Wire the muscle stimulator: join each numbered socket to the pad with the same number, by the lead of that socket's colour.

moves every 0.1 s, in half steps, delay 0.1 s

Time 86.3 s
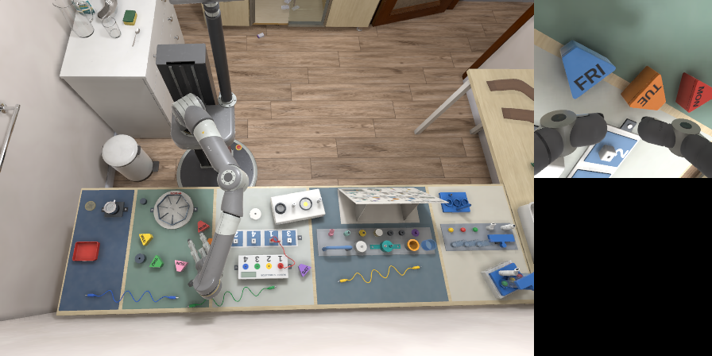C571 R445852271482591537448460575025t500475658i530624657m500522660r470624657e479773340

R405504475495490531500
R404506474494490530500
R402506473492490526500
R401504474488488524500
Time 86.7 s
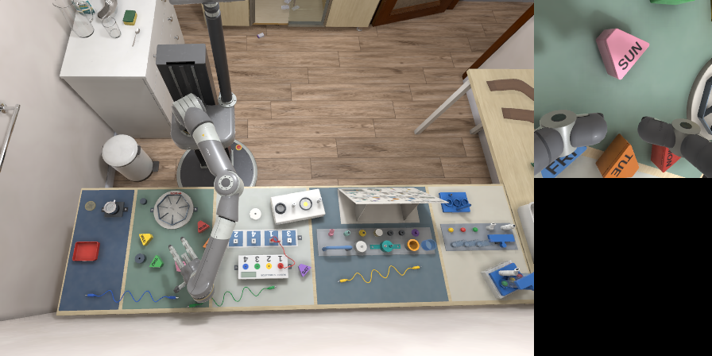C571 R420853264459586530453452574025t500475658i530624657m500522660r470624657e475780338

R400504476484488523500
R402504476481490521500
R401504474479490519500e507536507
R400504476477490518500e507536507
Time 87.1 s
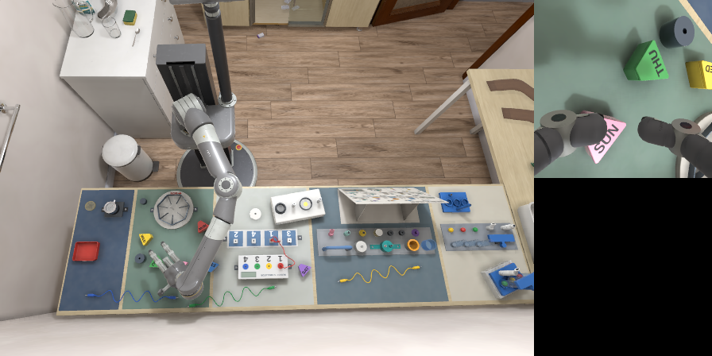C571 R400854259446582518454454576025t500475658i530624657m500522660r470624657e474786338

R401504477475490519500
R401504477473490518500
R400504476474490516500
R400506476472492515500
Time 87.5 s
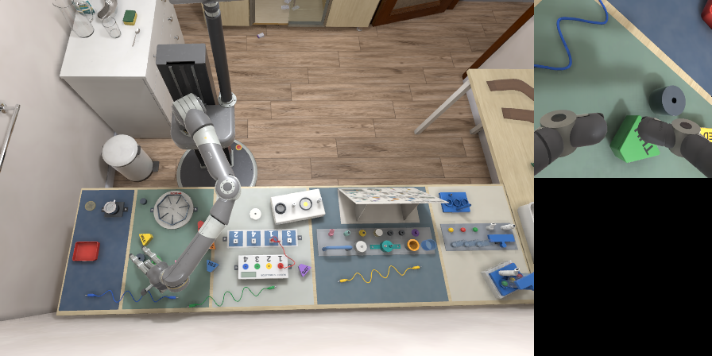C571 R378854253436577500454462580025t500475658i530624657m500522660r470624657e473792338

R400506476471494514500
R400506476471496514500e473536493
R398508475474496513500e464538492
R395510475476496513500e454536489
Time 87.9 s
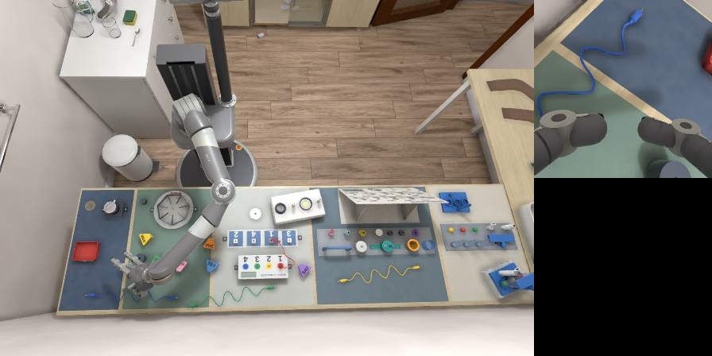C571 R356856247429568484455473585025t500475658i530624657m500522660r470624657e466799336

R395510475476496513500e448536490
R395514475479496512500
R398520475482498512500
R411524477488498511500
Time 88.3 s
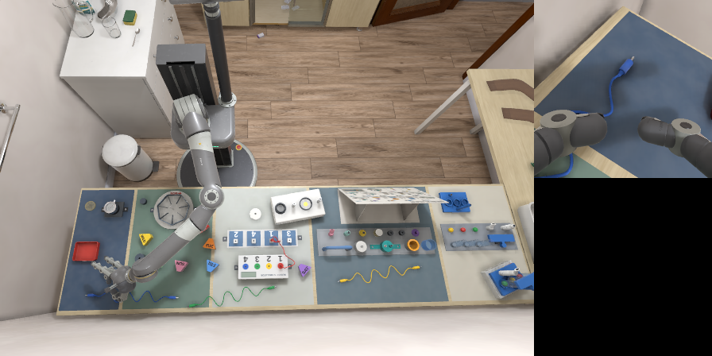C571 R333859242423559474455481587025t500475658i530624657m500522660r470624657e451806333

R431528481490498510500
R453530487
R473530493496498502500
R490518498
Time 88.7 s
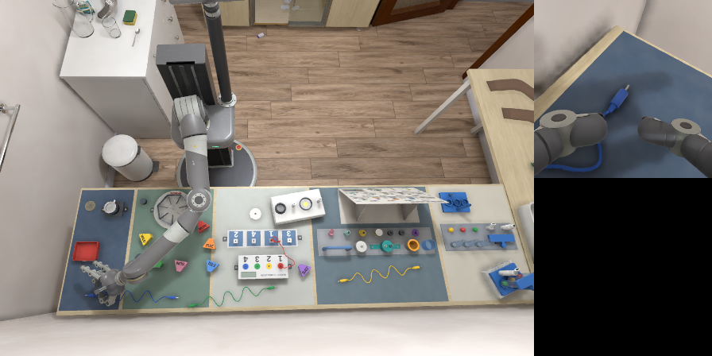C571 R321865239421554471455482588025t500475658i530624657m500522660r470624657e440812333

hold
hold
hold
R468506487
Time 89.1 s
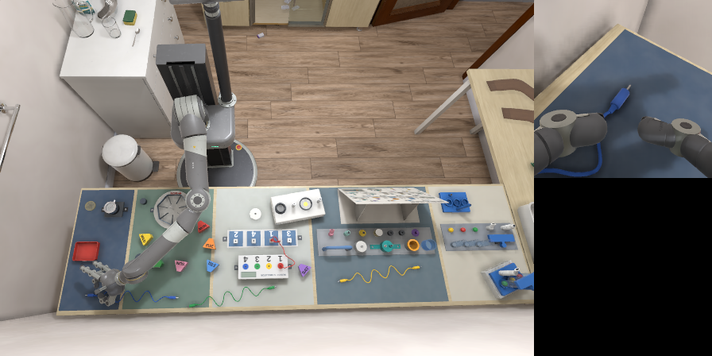C571 R321866238421554470455483588025t500475658i530624657m500522660r470624657e440812333

R438514476
R436524480500502500500
R459526486
R478524489
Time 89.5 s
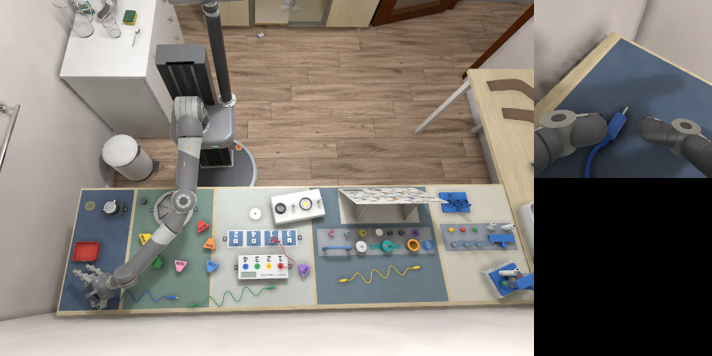C571 R310870234421554472456482588025t500475658i530624657m500522660r470624657e421813333

R486524492498500499500
R492522497
R497518500
R500512500
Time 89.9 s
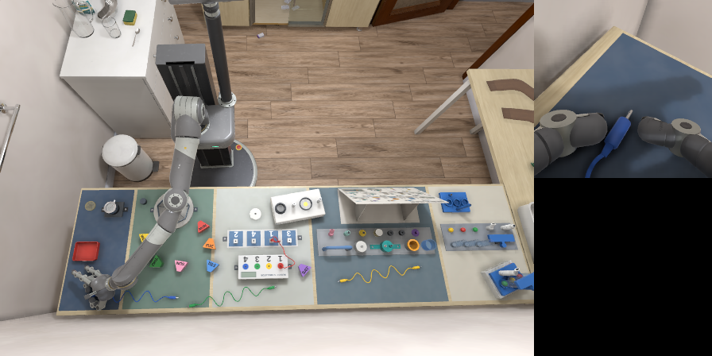C571 R308874233421554471456483588025t500475658i530624657m500522660r470624657e415814334

R500510500
hold
hold
Rt500504500m500496500
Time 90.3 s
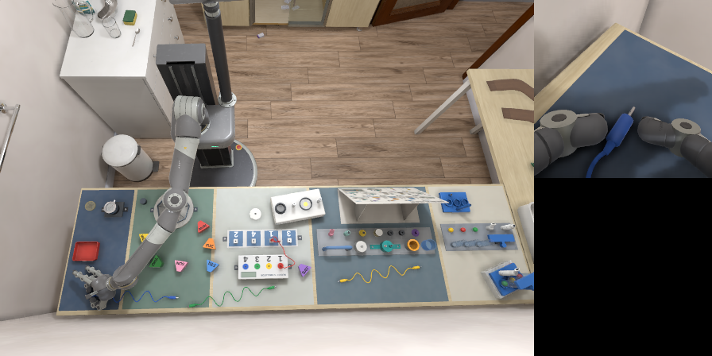C571 R308875233421554471456483588024t500475658i530624657m500522660r470624657e414815334

Rt500505500m500495500
Rm500495500
Rt500504500m500495500
Rt500504500m500495500
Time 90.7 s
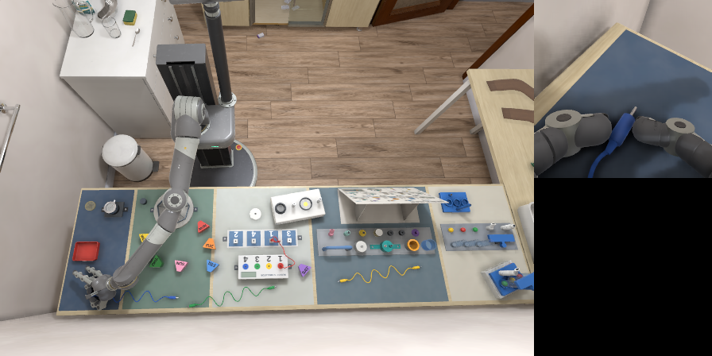C571 R308875233421554471456484588015t500479658i530624657m500517660r470624657e414815334

Rm500495500
Rt500504500m500499500
Rt500503498i500499501m500495497r500499501
Rt500509494i500494505m500484490r500495504
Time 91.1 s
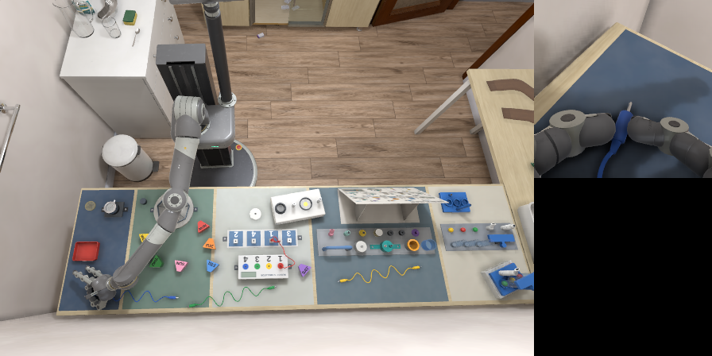C571 R308875233421554471456484588008t500482658i530624657m500513660r470624657e414815334

Rt500514490i500493506m500476483r500493506
Rt500516489i500492506m500475482r500492506
R499492502t500518489i500492506m500473482r500492506
R497478500i500492506r500492506
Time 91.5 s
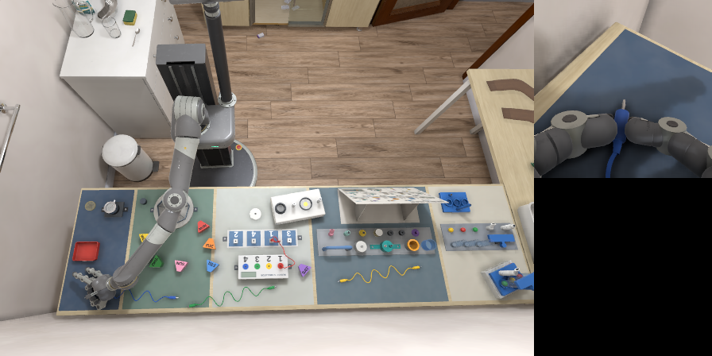C571 R308875233421554471456483588005t500483658i530615665m500512659r470616664e415814334

R498460499i500492505r500492505
R502452501t500515490i500492505m500477485r500492505e524488490
R503466500t500512492i500492505m500482489r500492505e516494494
Rt500509495i500492505m500487493r500492505e504498498
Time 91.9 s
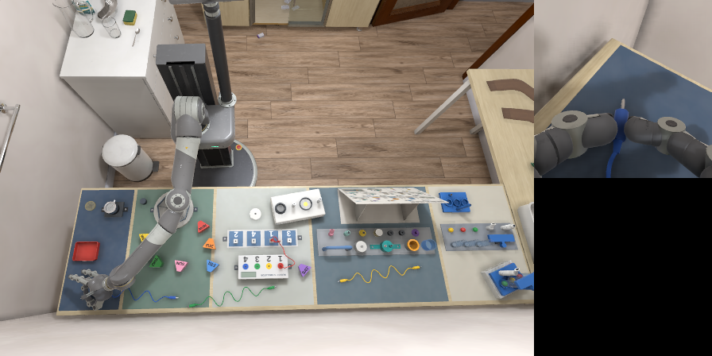C571 R308867233421554471456483588005t500483658i530605671m500511660r470606671e419812333

Ri500492505r500492505
Ri500495503r500493504
hold
R502496501t500508495i500500499m500487492r500499500
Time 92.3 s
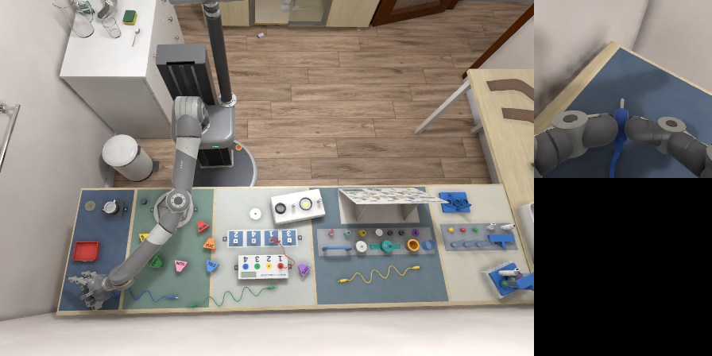C571 R308867233421554471456483588005t500483658i530598676m500512661r470598676e419812333

R506476502
R516452501500498500500i500500499r500499500
R533434501501496498500i500497501r500498501
R548428502502494497500
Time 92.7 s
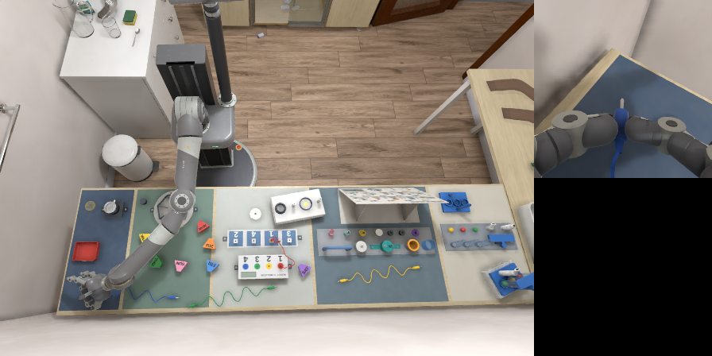C571 R312858233422554470454483587005t500483658i530597675m500512661r470596676e428807331

R549424503501494496500t500509494m500485490r500498501
R543420505500494493500t500511493m500482488r500499500
R537416504500494490500t500512492m500480486e548432494
R535414502500496490500t500514491m500477484e537432496
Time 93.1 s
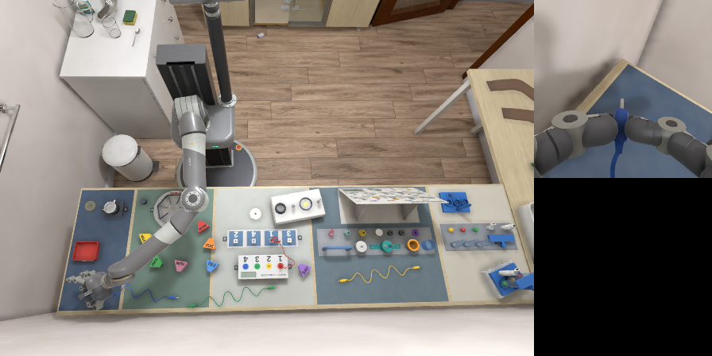C571 R322841234426558465449486585005t500483658i530595676m500512660r470595676e442793328

R537416499498496489500i500499501m500478485r500499500
R542418500498494486500m500477484
R544420499497494483500t500516490i500499500m500475482
R549424500497496483500t500514491i500499500m500477484
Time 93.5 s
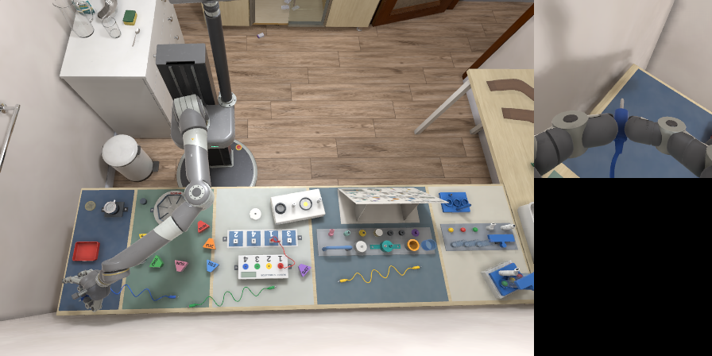C571 R331823234434564461444493583005t500483658i530594677m500512660r470593676e449775328

R552426500495498482500t500516490m500475482
R555428502495498482500t500518488m500472479r500501500e521438512
R559430502497498480500i500501500e520446514
R562434502498498482500t500519488m500471479e521442519
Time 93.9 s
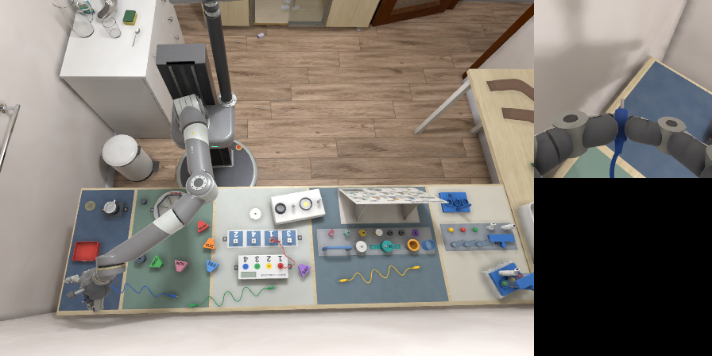C571 R343807234444571457442504582005t500483658i530594676m500512660r470594676e454761331

R566436500498498482500e518440520
R568442501498498482500e518448520
R572444502500496483500e518452520
R575450501501496481500e517456521
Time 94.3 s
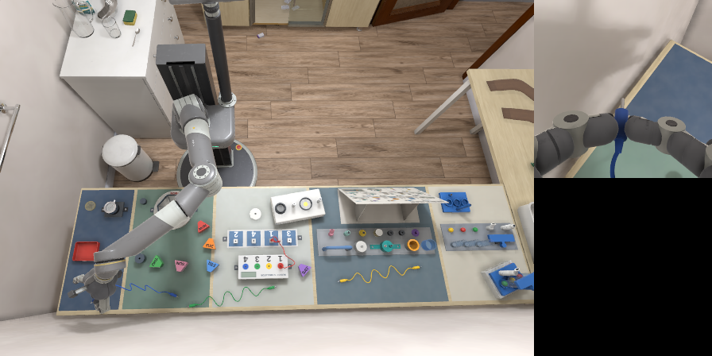C571 R359794234455577455441512580005t500484659i530595676m500512661r470595676e459749336

R579454502501496481500e518458523
R582460501503496482500e518464520
R586466499504496483500e518470520
R589470499504496483500e516474519
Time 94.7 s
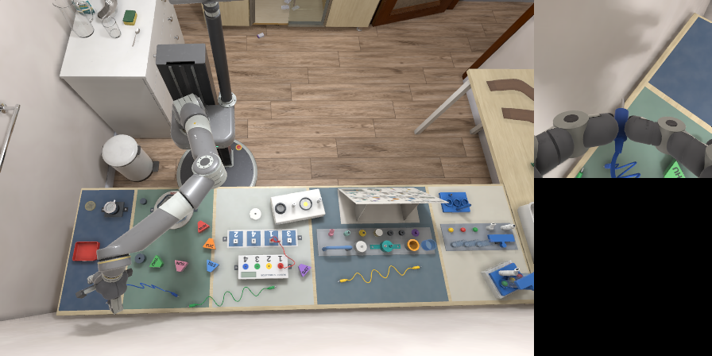C571 R377785235466583455441519579005t500484659i530595676m500512661r470595676e463741341

R589470499504496483500
R582462499506496485500
R558446501508500486500
R533436501508502486500
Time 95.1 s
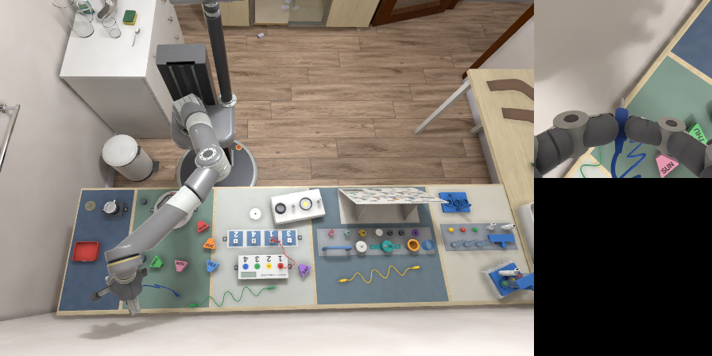C571 R395777235477587458442523578005t500484659i530595677m500512661r470594676e465736345

R512454501504502491500
R502484501
Rt500518488i500499500m500472479
Rt500514491i500496501m500476484r500497501
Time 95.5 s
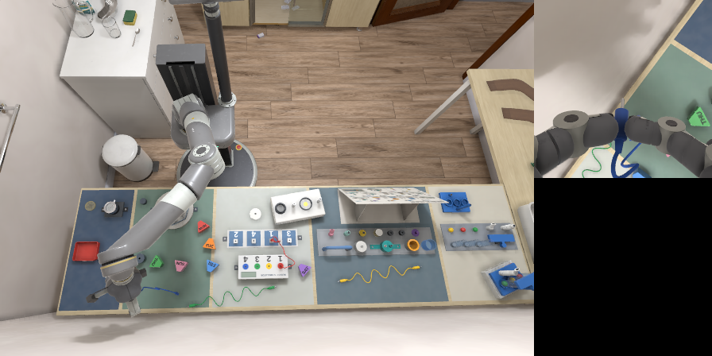C571 R397771235480589459444523579005t500484659i530594677m500512661r470594676e461733345

Rt500511493i500495502m500481488r500494502
Rt500509494i500498501m500484490r500497501
Ri500501500r500501500
Ri500503499
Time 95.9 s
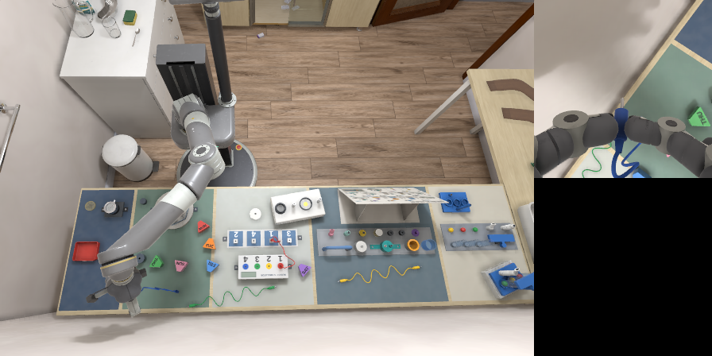C571 R396771235480589459444524579005t500484659i530591678m500511661r470591678e461733345

hold
R499478502503502495500i500502499r500501499
R500448503505506489500
R499428504506508487500t500510494m500483489r500502499
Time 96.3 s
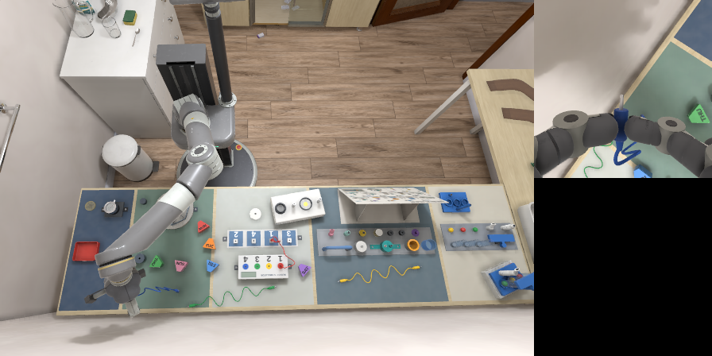C571 R397766235482591462447524581005t500484659i530594677m500511661r470593677e456731344

R500424507508508489500t500512493m500480487
R506428509508508489500t500514492m500478485
R509438511505506489500t500516490m500475482
R513454516504504491500t500518488m500473480
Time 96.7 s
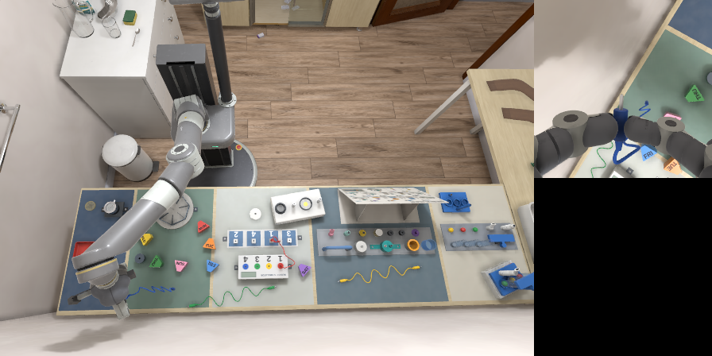C571 R398750238487594467454524585004t500483660i530594677m500510660r470595676e441727343

R518474520504504491500t500520486m500472479
R521488522504502491500t500517489m500477484
R523498526503502492500m500477485
R527500531503500492500t500516490e545492517
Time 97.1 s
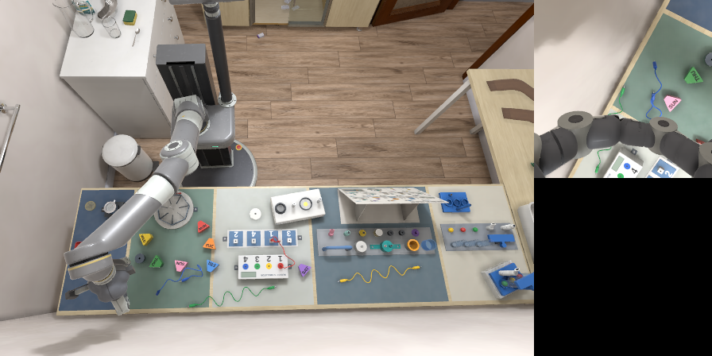C571 R402747243493595470457524587000t500488657i530594677m500505657r470595676e443724345

R533500533502500494500t500517490m500476484
R531502532501498496500t500517489
R519502521m500476483
R504500508501500498500t500514490i500494502m500480486r500493503
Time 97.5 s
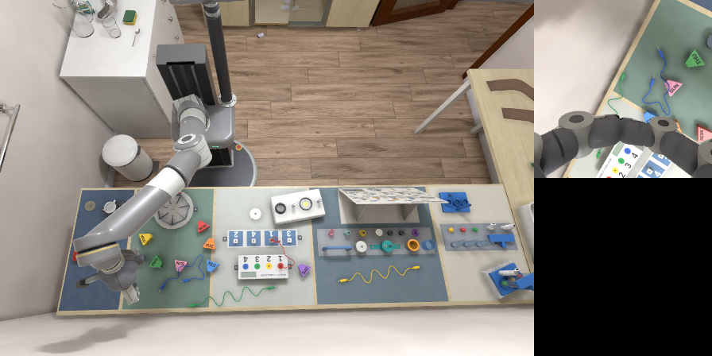C571 R408747249496595470457526587000t500488657i530594677m500505657r470595676e453721350

Rt500510493i500491503m500485490r500491504
Rt500506495i500491503m500490494r500491503
Rt500502498i500491503m500496498r500491503
R500502500t500500499i500492502m500501500r500493502
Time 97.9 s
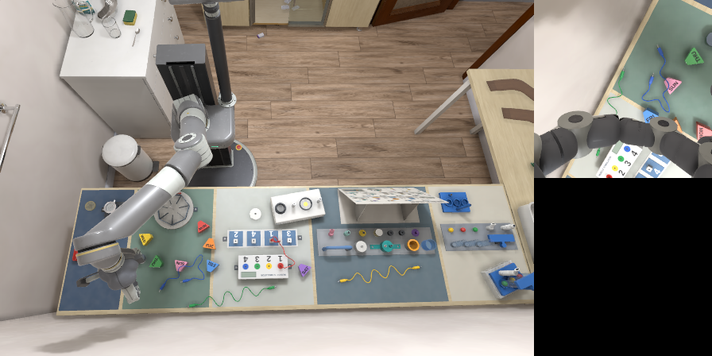C571 R408747249497595470458526587000t500487657i530584680m500505657r470584680e452721349

R491522499500498503500t500497499i500505499m500505501r500505498
R486548500501494506500t500491500i500525490m500513502r500525489
R486574500500488510500t500487501i500533484m500519503r500533484
R486594502502484514500t500489501i500525486m500515502
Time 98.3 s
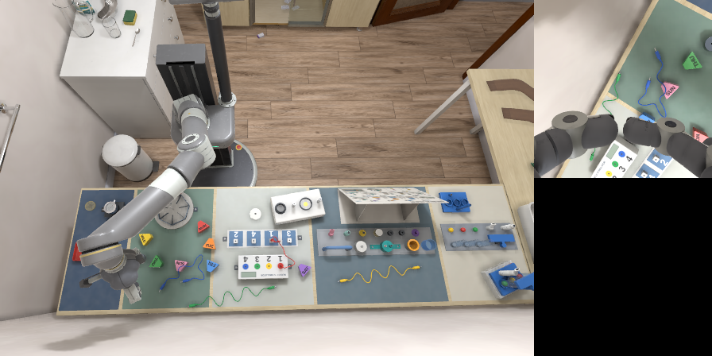C571 R405757249494595470452523585015t500479657i530603672m500517660r470604672e457723349

R487602505502480518500i500516489r500516489
R487604505501478520500t500498500i500514489m500502500r500512490e561536504
R491600506498476520500i500510492r500509492e561538504
R491598506497474522500
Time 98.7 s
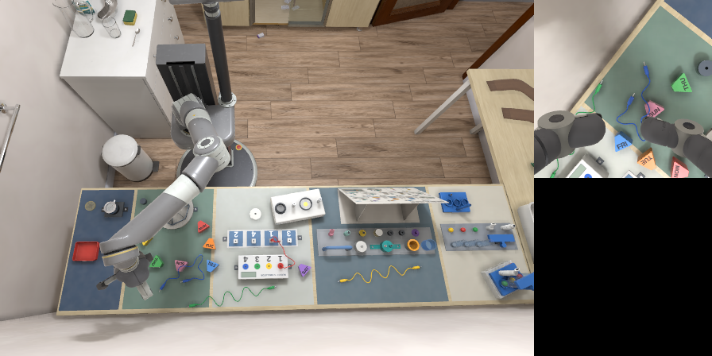C571 R402779250487594469436516575028t500473658i530623658m500525661r470622659e469730350

R490596508497474522500t500501500m500499499
R490594508497474522500
R491592506494474523500m500499500
R491592506492472521500m500499500e540532509
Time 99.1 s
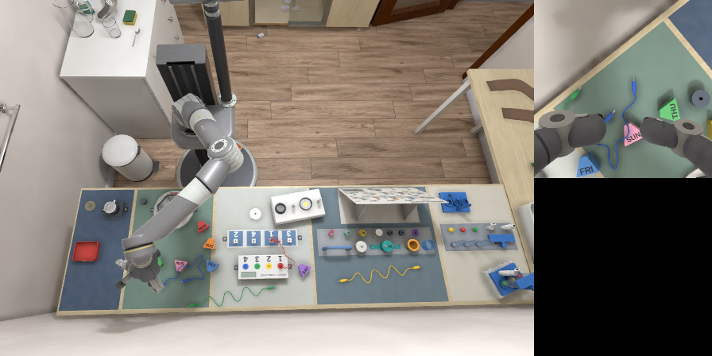C571 R400800251478590462420506560027t500474657i530625657m500524660r470624657e479736352

R491592506491472520500t500501500m500499500
R488592506491472520500m500499500
R491592506489472519500
R491594506489472519500e510520497
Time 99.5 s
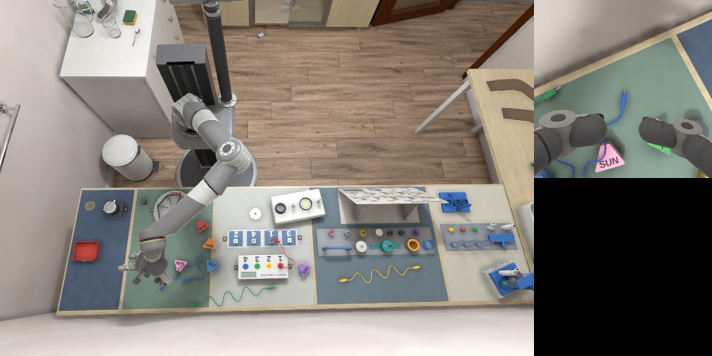C571 R398820252475584451409496541025t500475658i530625657m500523660r470624657e484741353

R490594508489474516500e505530489
R490596508487474515500e503542482
R488598506488474514500e504564476
R488602506488476514500e511596474
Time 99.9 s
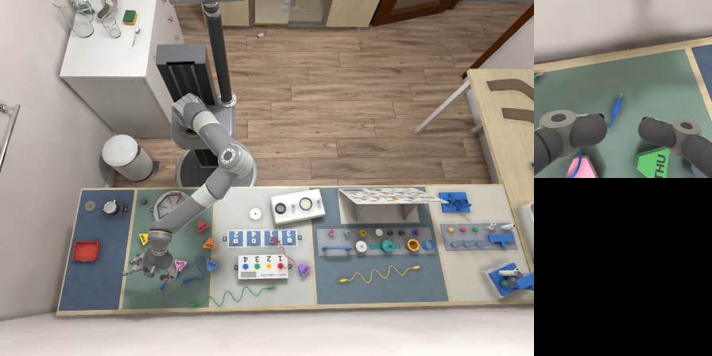C571 R395842253476577440403488522025t500475658i530625657m500523660r470624657e485750349

R490594503489480509500e513606478
R493582503490484508500
R497562500492490504500
R500548500
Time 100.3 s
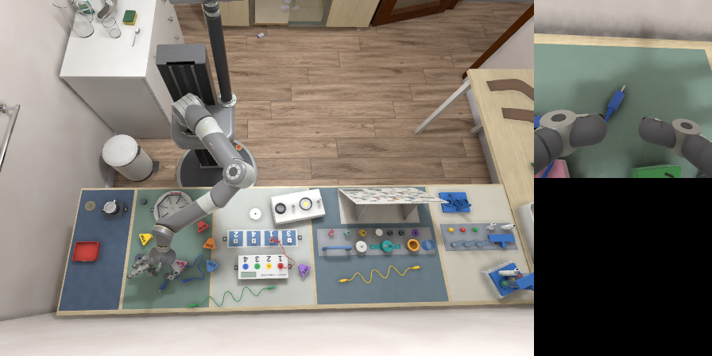C571 R394859254479571433402482512025t500475658i530625657m500523660r470624657e487771346

R500526500498498499500
R500510500
R500500500
hold
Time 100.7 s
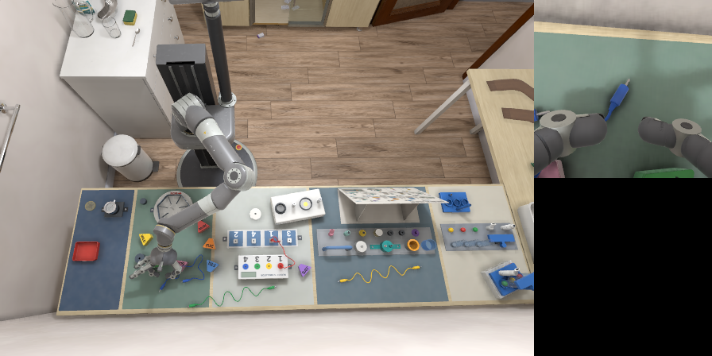C571 R394863254480571432402483511025t500475658i530625657m500523660r470624657e486774345

hold
hold
R492514470
R484528442500498500500
R482538446
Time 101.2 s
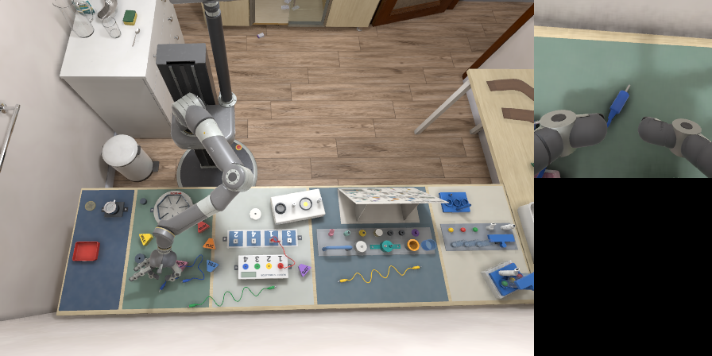C571 R392866247480571432402483510025t500475658i530625657m500523660r470624657e482776342

R488536465
R495532482
R499528492500498500500
R499522494
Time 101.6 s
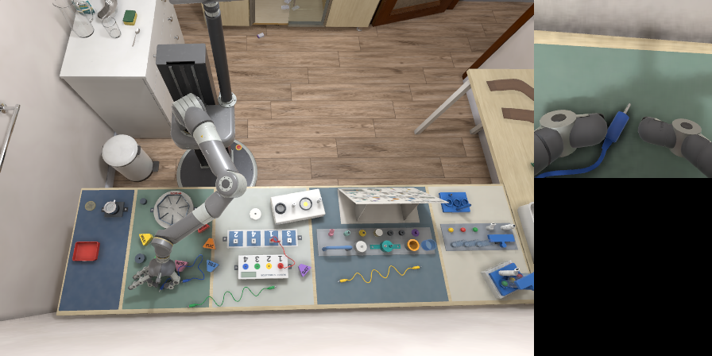C571 R391873242481571432402483509025t500475658i530625657m500523660r470624657e478782339

R498518499499498502500
R500514500
R500510500
R500506500
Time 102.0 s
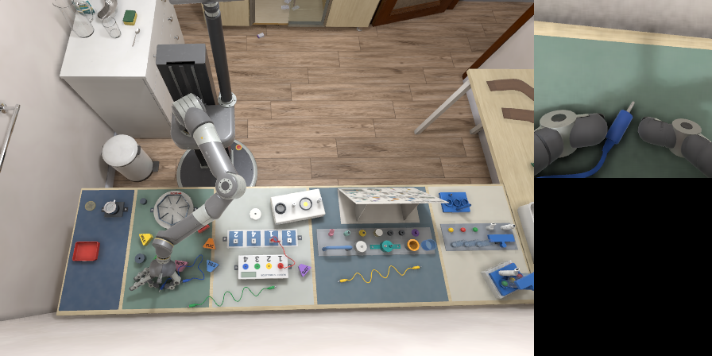C571 R390876242481570431402483509025t500475657i530625657m500523660r470624657e477784339

hold
Rt500500501
hold
Rt500503501m500496500
Rt500504500m500495500
Rm500495500
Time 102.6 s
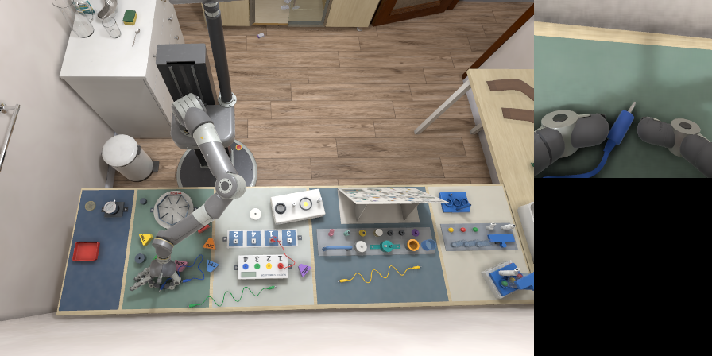C571 R391876242482570431402483509019t500477658i530625657m500520660r470624657e477784339

Rt500504500m500495500
Rm500495500
Rt500503500m500495500
Rt500504500m500499500
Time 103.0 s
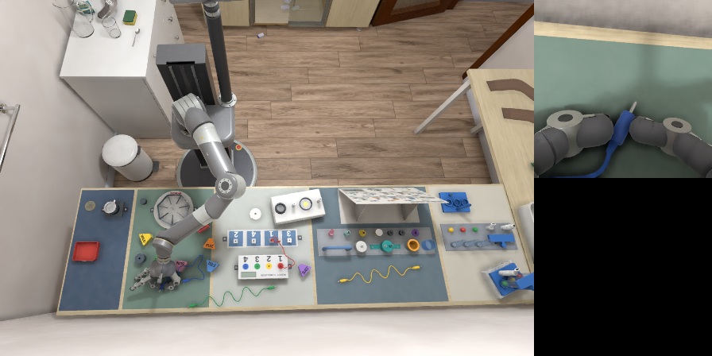C571 R391876242482570431402483509011t500480658i530625657m500514660r470624657e477784339

Rt500504500m500501500
Rt500502499i500499501m500495497r500499501
Rt500507495i500495504m500483491r500496504
Rt500513491i500493506m500475484r500493506
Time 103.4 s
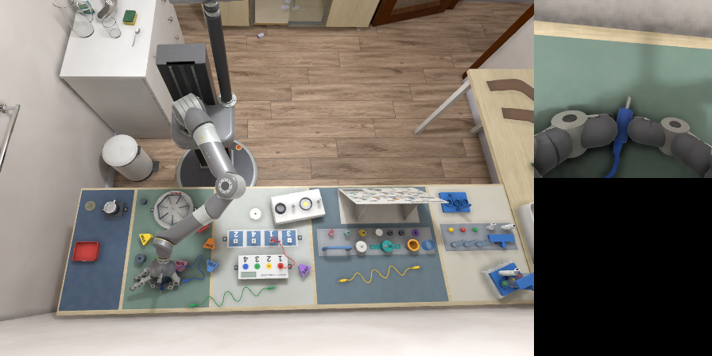C571 R391876242482570431402483509006t500483657i530623658m500512659r470623658e477785339

Rt500515490i500493506m500474483r500492506
R499500502t500517489i500492506m500473482r500492506
R499490502t500518489i500492506r500492506
R500478500t500517490i500492506m500475483r500492505
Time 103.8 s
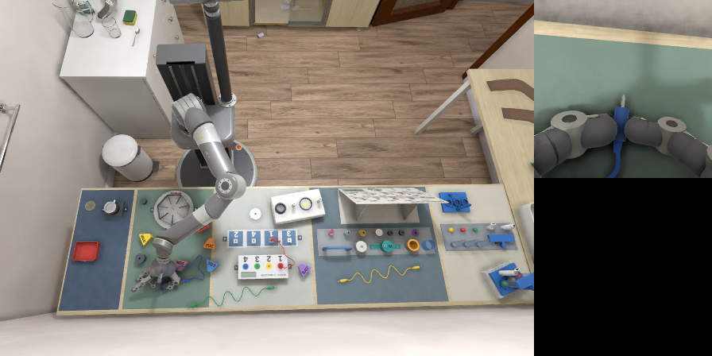C571 R390875242481571432402482509005t500483658i530614666m500511660r470614666e477784339

R500460500t500513492i500492505m500479487r500492505
R500452500t500510494i500492505m500484490r500492505
R500468500t500508495i500492505m500487492r500492505
Ri500493504r500492505
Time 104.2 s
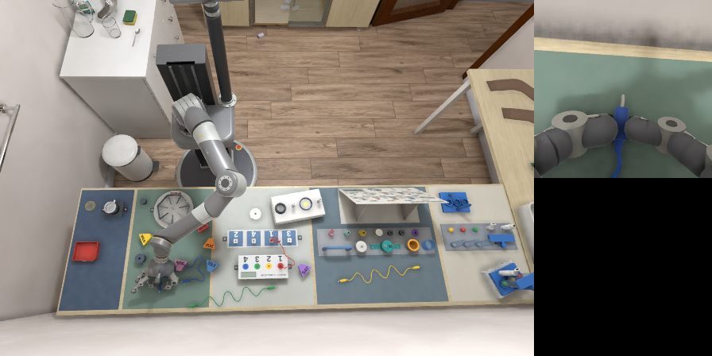C571 R390867242481570431402482509005t500483658i530604672m500512660r470604672e478778340

Rr500491504
Ri500498501r500494503
hold
R500496500i500499500r500498501
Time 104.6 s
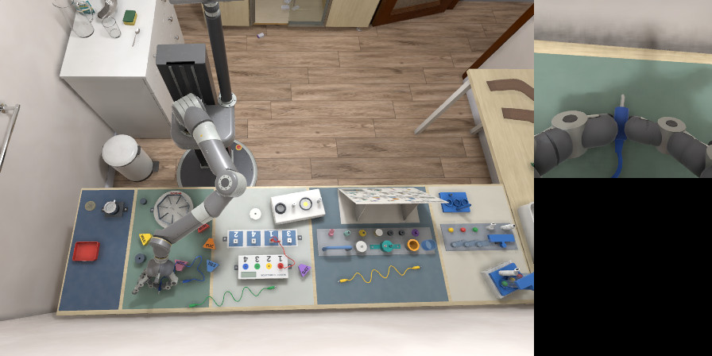C571 R390867242481570432402482509005t500483658i530600675m500512660r470596676e478778340

R504474501506494499500
R509448501512488501500e491448499
R521432505517482504500t500509495i500497501m500485491e497434505
R536428508520476509500t500511494m500482489e504430512
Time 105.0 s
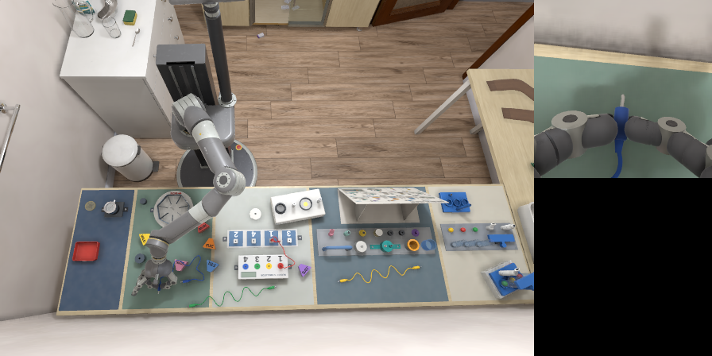C571 R393858242486575435402481499005t500483658i530598675m500512660r470594677e477768340

R548432509522474513500t500512492i500497501m500480486e517436521
R554444511523474516500t500514491m500477484e526456526
R559456510522474520500t500516490m500475482e533466530
R561464511521474522500t500517488m500473479e537474534
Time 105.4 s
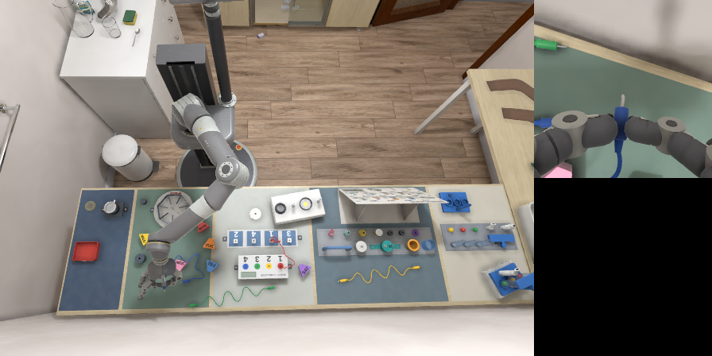C571 R404846245488583446407471476005t500483658i530595676m500512660r470594677e483758346

R562466512518474523500e540486533
R562470512518474523500t500519488m500471479
R564474513518476523500
R564476513517476524500
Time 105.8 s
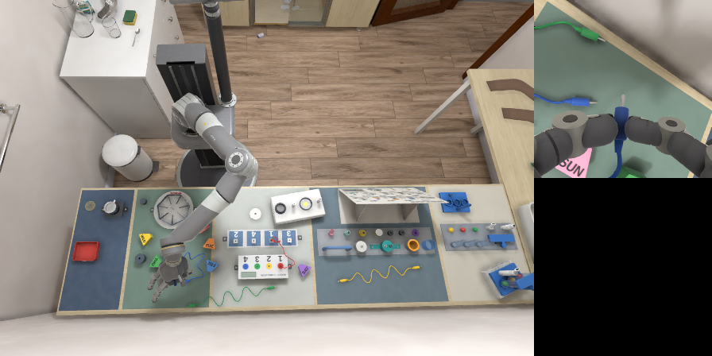C571 R418839248482587454420460455005t500484658i530595676m500512661r470594677e492755353

R565476512517474524500t500517489i500499500m500473481
R565478512518474523500t500519487m500471478e536506535
R567480513519474521500e533508533
R567480513519474521500e528506530
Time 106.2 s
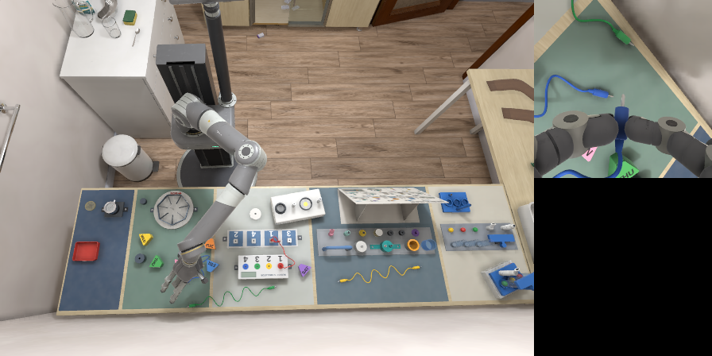C571 R432834251475589462439455435005t500484658i530594676m500512661r470594677e500755361

R567482513521474519500i500501500e523504526
R567484513522474518500
R564488513522474518500t500517489m500472480
R564490513522474518500t500516490i500499501m500475482r500499500
